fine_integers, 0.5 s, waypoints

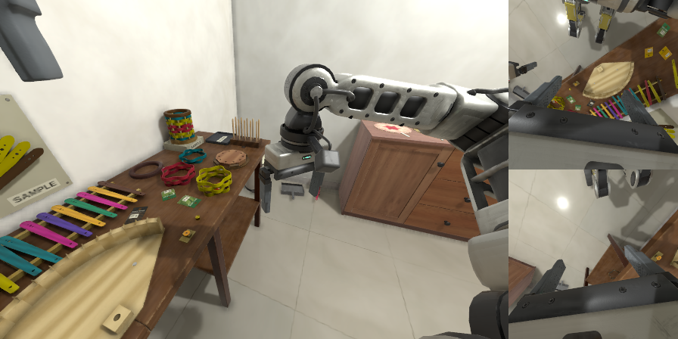R 340 -219 181, 0 0 -100, 0 100 0, 110. L 267 86 425, 0 0 -100, 0 100 0, 110. Base. Camera 123 -37 421, 77 -35 -53, -41 -91 0
33962,-21907,18149,1,-31395,5,11000,26718,8630,42459,24,-31412,40,11000,0,0,0

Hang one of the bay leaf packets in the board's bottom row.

33834,-22016,18224,1,-31417,7,11000,26629,8592,42476,21,-31422,42,11000,4390,100,596
